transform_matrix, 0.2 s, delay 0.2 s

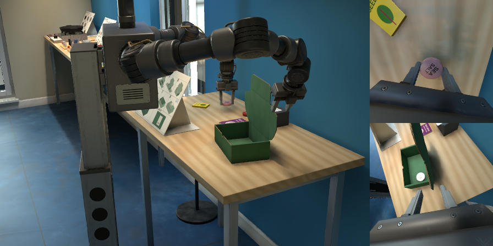R 581 -204 243, -4 57 -82, 100 1 -3, 44. L 582 534 44, 0 0 -100, 100 -6 0, 52. Base. Camera -18 -1619 739, 16 93 -34, 98 -18 -3
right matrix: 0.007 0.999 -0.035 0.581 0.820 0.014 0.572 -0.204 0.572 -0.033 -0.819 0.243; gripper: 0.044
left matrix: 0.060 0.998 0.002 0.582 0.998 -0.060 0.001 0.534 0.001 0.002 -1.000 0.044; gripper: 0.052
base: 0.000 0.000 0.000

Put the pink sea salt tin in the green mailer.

right matrix: 0.007 0.999 -0.035 0.580 0.820 0.014 0.572 -0.204 0.573 -0.032 -0.819 0.243
left matrix: 0.059 0.998 0.001 0.569 0.998 -0.059 0.001 0.499 0.001 0.001 -1.000 0.135; gripper: 0.042
